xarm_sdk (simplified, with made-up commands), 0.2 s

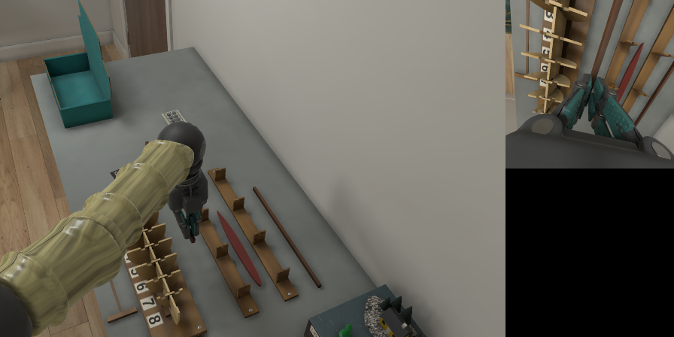R 699 -399 147, 4 0 -100, 98 -19 4, 7. Camera 374 -966 948, 47 55 -69, 80 -59 8
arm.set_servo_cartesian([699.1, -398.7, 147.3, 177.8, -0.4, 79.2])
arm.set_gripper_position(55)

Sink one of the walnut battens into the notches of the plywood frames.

arm.set_servo_cartesian([665.1, -432.6, 146.3, 178.8, 0.0, 79.5])
arm.set_gripper_position(0)
